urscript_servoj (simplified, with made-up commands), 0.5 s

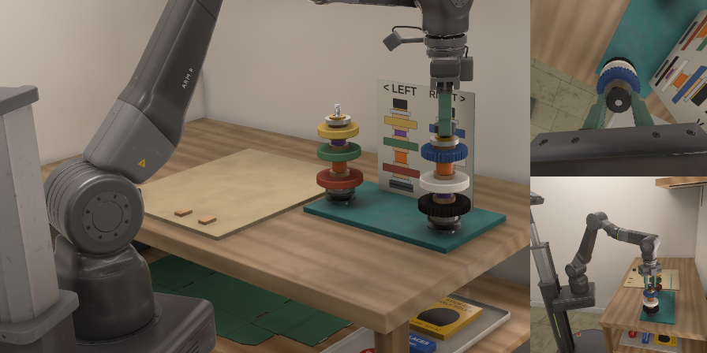R joints 36 43 56 0 80 42, 510 -414 206, 0 0 -100, 98 20 0, 35. Torso joints 471. Base. Camera -926 -705 617, 87 38 -32, 38 -92 -6
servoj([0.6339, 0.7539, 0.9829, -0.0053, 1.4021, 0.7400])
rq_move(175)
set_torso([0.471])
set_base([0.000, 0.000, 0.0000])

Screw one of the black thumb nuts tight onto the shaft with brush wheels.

servoj([0.6330, 0.7508, 0.9877, 0.0021, 1.3975, 1.8614])
rq_move(198)
set_base([0.000, 0.000, 0.0002])
